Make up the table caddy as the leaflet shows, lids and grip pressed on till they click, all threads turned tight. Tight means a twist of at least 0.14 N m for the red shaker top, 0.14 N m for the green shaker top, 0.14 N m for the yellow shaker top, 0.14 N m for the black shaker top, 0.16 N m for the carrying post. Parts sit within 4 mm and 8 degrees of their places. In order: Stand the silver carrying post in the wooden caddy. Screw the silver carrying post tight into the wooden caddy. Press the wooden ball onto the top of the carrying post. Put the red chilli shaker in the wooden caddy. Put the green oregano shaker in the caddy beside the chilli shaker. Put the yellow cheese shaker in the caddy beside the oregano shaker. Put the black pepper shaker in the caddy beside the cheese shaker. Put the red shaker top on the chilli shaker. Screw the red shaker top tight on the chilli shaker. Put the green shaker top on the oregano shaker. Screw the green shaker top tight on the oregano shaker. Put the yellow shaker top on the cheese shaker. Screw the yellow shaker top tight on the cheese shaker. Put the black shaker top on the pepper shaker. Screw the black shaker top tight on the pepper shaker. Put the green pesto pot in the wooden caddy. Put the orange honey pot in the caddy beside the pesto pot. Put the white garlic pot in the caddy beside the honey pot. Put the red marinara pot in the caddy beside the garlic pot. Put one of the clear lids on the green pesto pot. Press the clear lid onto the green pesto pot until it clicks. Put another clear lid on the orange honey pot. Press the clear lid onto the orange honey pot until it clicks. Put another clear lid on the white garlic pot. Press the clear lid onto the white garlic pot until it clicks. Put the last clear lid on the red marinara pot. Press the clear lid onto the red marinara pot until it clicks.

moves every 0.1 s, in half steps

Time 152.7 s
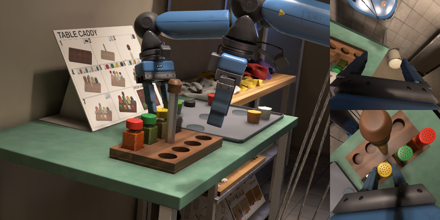C513 R507578597518592464411500454039e572506610 L534559514483598503480500402094e622507496

R502500499500610500500
R502500499500610500500
R502500499500610500500
R502500499498610501500
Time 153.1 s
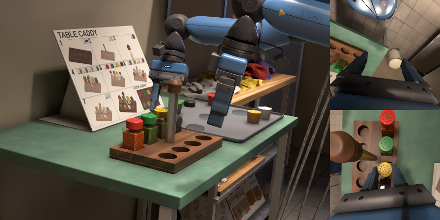C513 R507578597485592463407499536039e593515610 L534559514483598503480500402094e622507496

R502500499498606499500
R502502499499600498510
R502502499499566498508
hold
